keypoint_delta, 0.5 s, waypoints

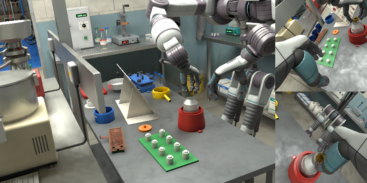R 230 515 1377, 2 100 -1, 71 -1 71, 34, tips 22 31 153, 34 85 155, 9 85 154. L 315 412 1020, -1 100 0, 90 1 -44, 69, tips 21 -13 153, 34 -102 155, 9 -103 155. Base. Camera 716, -3 34 94, 100 9 0

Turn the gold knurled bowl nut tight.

R503500497524499488470500517t500500500i500500500m500501500 L500500499504499500496499504t500500501i500500500m500500500 B500500500
